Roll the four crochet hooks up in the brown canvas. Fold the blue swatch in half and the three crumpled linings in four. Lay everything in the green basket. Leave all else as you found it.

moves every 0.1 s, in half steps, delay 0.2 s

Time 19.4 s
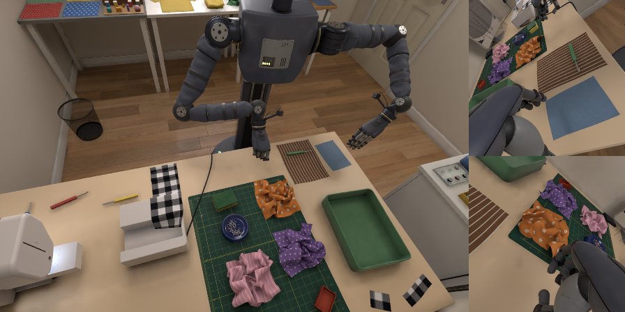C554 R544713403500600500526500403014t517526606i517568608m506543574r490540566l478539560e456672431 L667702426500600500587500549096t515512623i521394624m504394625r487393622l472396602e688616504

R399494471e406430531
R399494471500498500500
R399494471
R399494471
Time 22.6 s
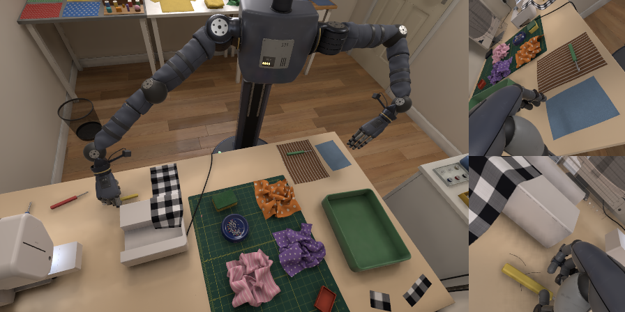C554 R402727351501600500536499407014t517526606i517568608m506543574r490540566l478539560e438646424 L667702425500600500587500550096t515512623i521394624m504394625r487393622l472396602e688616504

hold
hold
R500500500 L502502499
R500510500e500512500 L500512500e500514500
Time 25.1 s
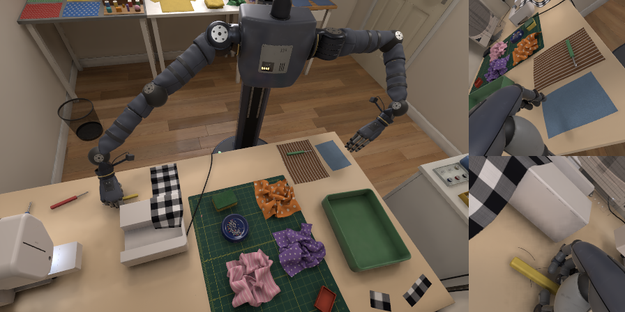C554 R402734351500600500536500407014t517526606i517567607m506543574r490540566l478539560e437652426 L667707426500600500587500549096t515512623i521394624m504394625r487393622l472396602e688622504

Rt501505500i501496501
R501504502
Ri501495501
Ri500495500
R499504503t500502500i500495500
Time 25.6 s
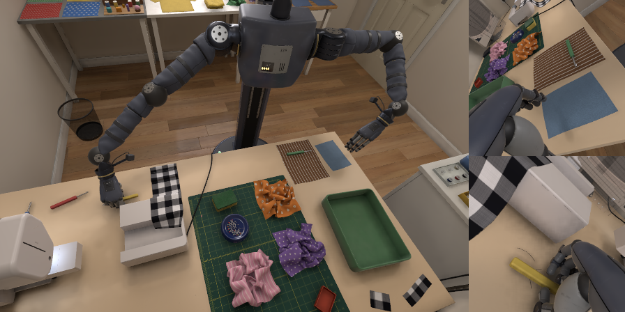C554 R402734351500600500536500407008t518530607i518564608m506543574r490540566l478539560e436652427 L667707426500600500587500549096t515512623i521394624m504394625r487393622l472396602e688622504

Ri500495500
Rt500502500i501496501
Rt500503500i501496501
Rt500499500i500499500
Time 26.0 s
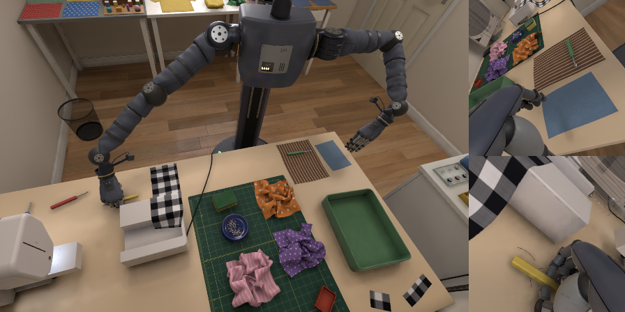C554 R402734351500600500536500407003t518532607i519558608m506543574r490540566l478539560e436652427 L667707426500600500587500550096t515512623i521394624m504394625r487393622l472396602e688622504

Rt500502498i500498498m500500499r500500499l501500499
Rt500504497i500497497m500500497r500500497l501500497
hold
Ri500496499m500500497r500500497
Rt500503499m500500497r500500497l501501497
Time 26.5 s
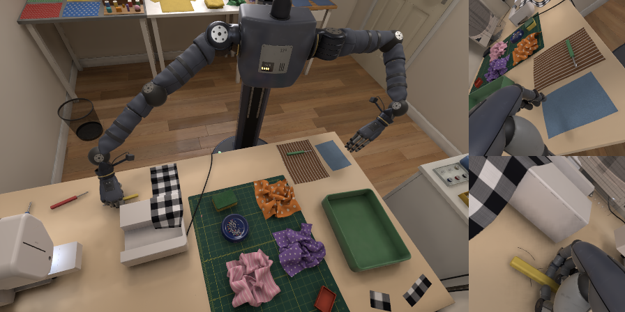C554 R402734352500600500536500407002t518534606i518558607m506543572r490540564l479539558e436652427 L667707426500600500587500549096t515512623i521394624m504394625r487393622l472396602e688622504

Ri501495499m500500497
Rm500500497r500500497
Rm500500497r500501497l500500498
hold
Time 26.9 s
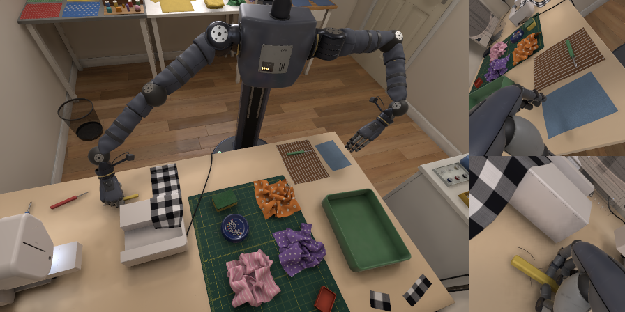C554 R402734352500600500536500407002t518534606i518558607m507543569r490540561l479540555e436652427 L667707426500600500587500549096t515512623i521394624m504394625r487393622l472396602e688622504

Rm500500497r500501497l500500498
hold
hold
R499496503m500501498r499501499l500501499
R502490504
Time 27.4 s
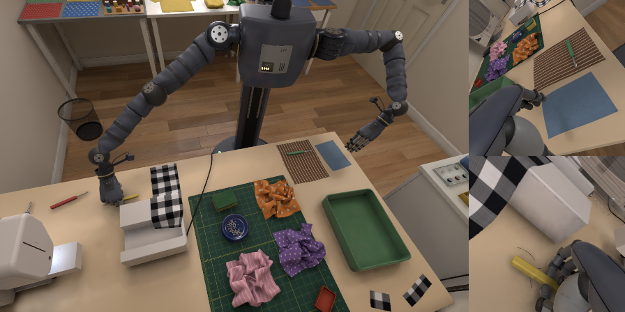C554 R402734352500600500536500407002t518534606i519558607m507543565r490541557l479540552e436652427 L667707426500600500587500549096t515512623i521394624m504394625r487393622l472396602e688622504

R502482504
R502480504m500501499r500502499l500501499
R501480502
R504480503
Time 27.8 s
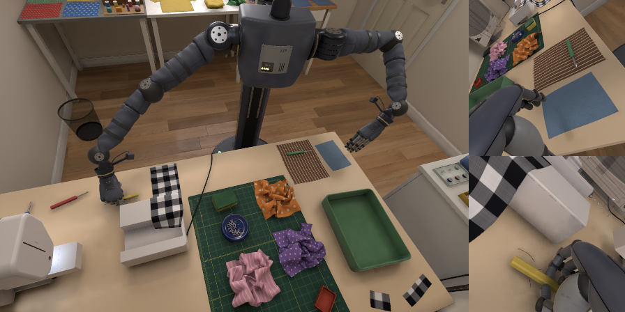C554 R403731352500600500536500407002t518534606i519558608m507544563r490542556l478541552e431649432 L667707426500600500587500549096t515512623i521394624m504394625r487393622l472396602e688622504

R508480507
R516480514
R528472524500502500500
R542462532
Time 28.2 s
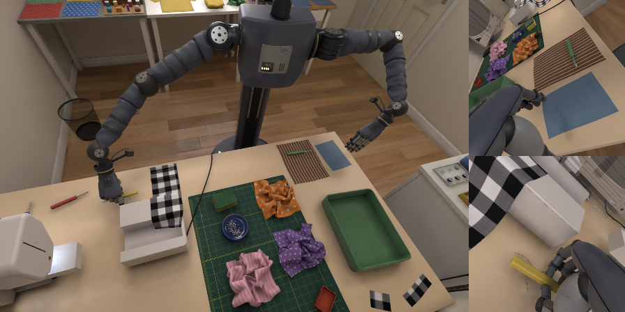C554 R404727353500600500536500407003t518534606i519558608m507545563r490543556l478542551e426645438 L667707425500600500587500549096t515512623i521394624m504394625r487393622l472396602e688622504

R558456542499502498500
R571456546499502498500
R583466547
R589478546501502497500
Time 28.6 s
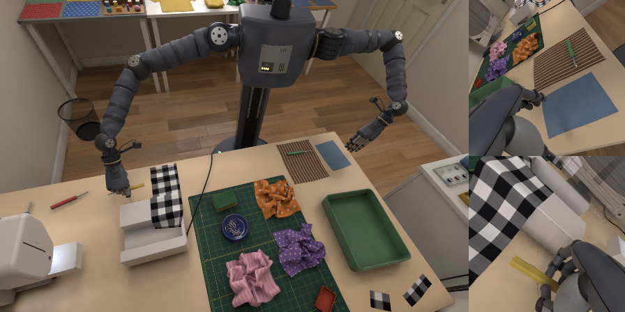C554 R414719361500600500534500406003t518534606i519558608m507545563r490543556l478542551e417633453 L667707426500600500587500549096t515512623i521394624m504394625r487393622l472396602e688622504

R593486544501502497500
R594488541
R595490539500502500500
R593492540
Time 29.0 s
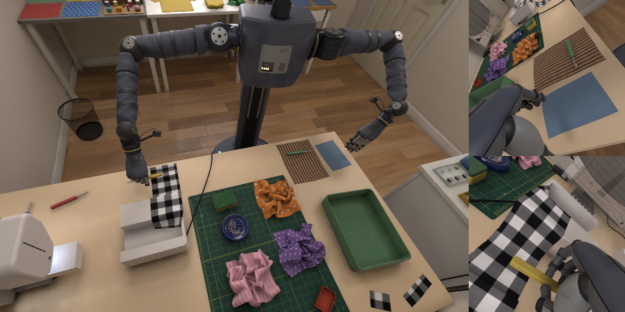C554 R433714370500600500533500406003t518534606i519558608m507545563r490543556l478542551e415624460 L667707426500600500587500549096t515512623i521394624m504394625r487393622l472396602e688622504

R594494537501504497500
R595496536
R596498533
R596498529500502500500
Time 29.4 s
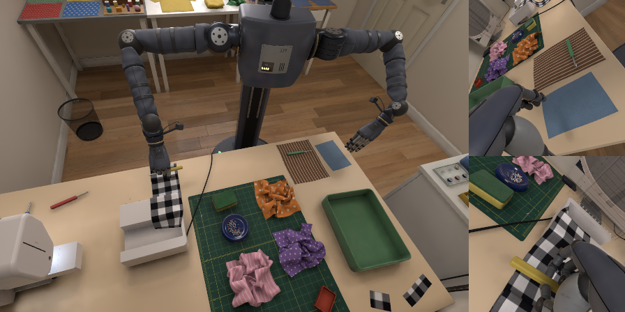C554 R453713378500600500531500405003t518534606i519558608m507545563r490543556l478542551e414623462 L667707426500600500587500549096t515512623i521394624m504394625r487393622l472396602e688622504

R596500529
R596500529
R595502527500502500500e515540463
R597502526
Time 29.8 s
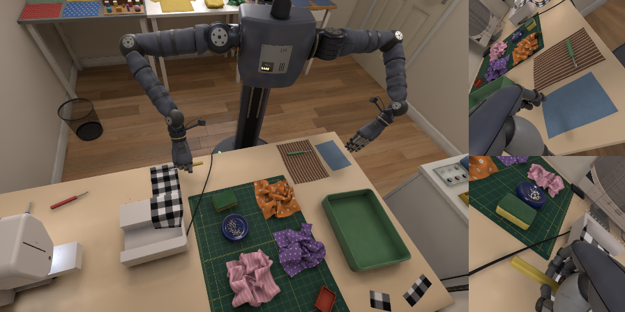C554 R474712385500600500530500405003t518534606i519558608m507545563r490543556l478542551e416629458 L667707426500600500587500549096t515512623i521394624m504394625r487393622l472396602e688622504

R597500526
R596504529
R596504529500502500500
R598504528
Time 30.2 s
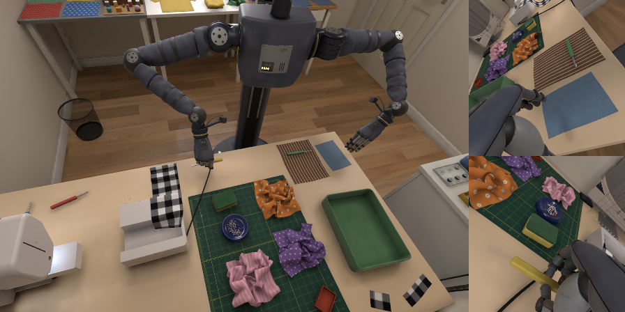C554 R495713390500600500529500404003t518534606i519558608m507545563r490543556l478542551e420640449 L667707426500600500587500549096t515512623i521394624m504394625r487393622l472396602e688622504

R597502526e558576447
R598504528e566574445
R598504528500502500500e575576450
R598504528e585574456
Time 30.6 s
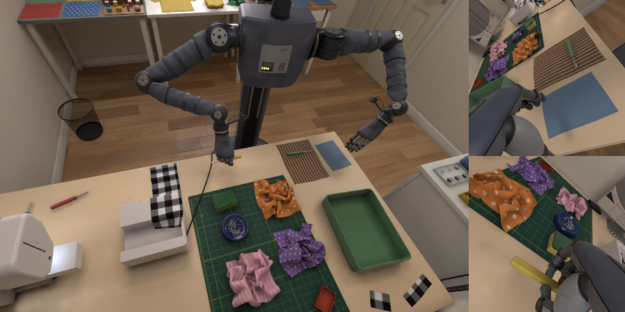C554 R516713396500600500528500404003t518534606i519558608m507545563r490543556l478542551e432657438 L667707426500600500587500549096t515512623i521394624m504394625r487393622l472396602e688622504

R595506527
R595508527
R598506528501502502500
R598506528e606550474
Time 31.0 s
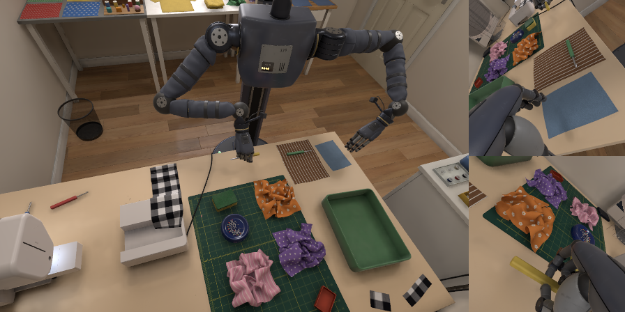C554 R537715402500600500527500404003t518534606i519558608m507545563r490543556l478542551e451672430 L667707426500600500587500549096t515512623i521394624m504394625r487393622l472396602e688622504

R598506528500502500500e604540479
R597506526t501503499i501495497e603536489
R595508527e604532496
R595510527e602526501
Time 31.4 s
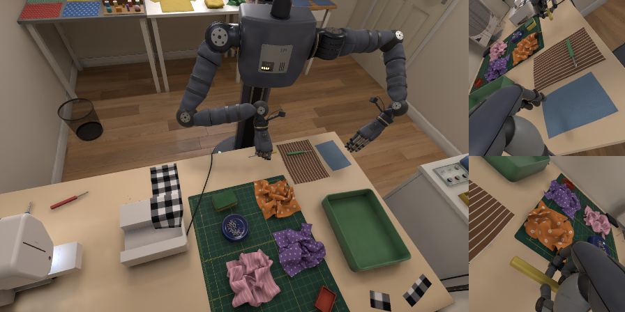C554 R558716407500600500526500403003t518534606i519558608m507545563r490543556l478542551e474682425 L667707426500600500587500549096t515512623i521394624m504394625r487393622l472396602e688622504

R594514530e599520507
R593520528e595516514
R591528527e589512519
R588534526e584508522
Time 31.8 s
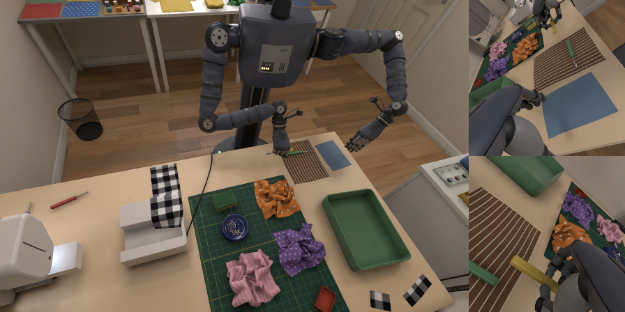C554 R579719413500600500526500403003t518534606i519557608m507545563r490543556l478542551e496686426 L667707426500600500587500549096t515512623i521394624m504394625r487393622l472396602e688622504

R577532523e571504524
R565528520e558502521
R546522514e542500516
R530514509e526500511
